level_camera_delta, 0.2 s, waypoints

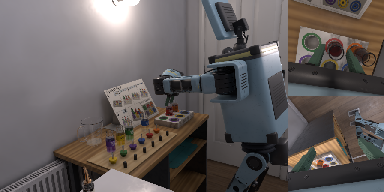R 569 375 1737, -18 97 -17, 68 0 -73, 110. L 149 487 1593, -26 95 19, 56 -1 83, 54. Base. Camera 1470, -1 26 97, 100 5 0

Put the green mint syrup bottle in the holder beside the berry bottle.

R500500500 L499495499
